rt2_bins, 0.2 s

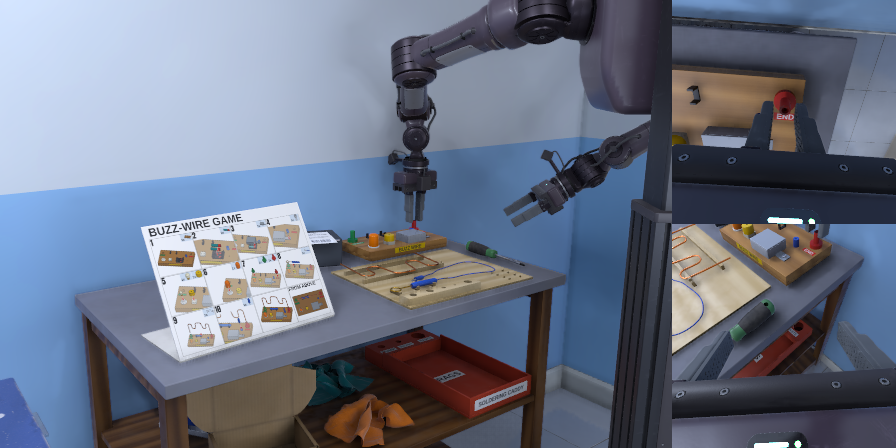R 448 186 88, 1 84 -54, 100 -1 0, 110. L 521 427 63, 0 0 -100, 62 -79 0, 22. Base. Camera -1231 496 459, 97 8 -23, 8 -100 0

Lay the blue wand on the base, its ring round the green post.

0 128 128 128 128 128 128 0 101 127 145 128 128 97 198 128 128 128
